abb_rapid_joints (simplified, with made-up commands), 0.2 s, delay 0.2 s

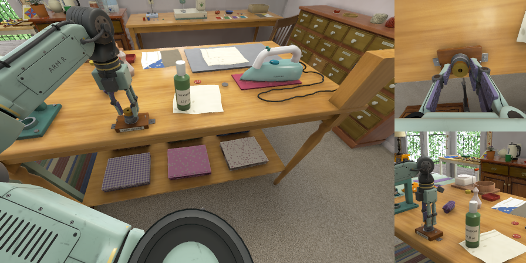R joints -75 107 73 97 -110 -104 154, 670 193 72, 0 0 -100, -2 -100 0, 41. Torso joints 590. Base. Camera 235 -8 414, 67 -7 -74, -10 -100 0
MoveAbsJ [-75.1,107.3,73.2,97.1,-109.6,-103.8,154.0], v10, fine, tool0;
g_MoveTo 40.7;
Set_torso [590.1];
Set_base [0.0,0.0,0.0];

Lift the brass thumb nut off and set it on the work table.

MoveAbsJ [-75.9,110.5,75.9,97.0,-112.1,-101.0,124.7], v80, fine, tool0;
g_MoveTo 0.3;
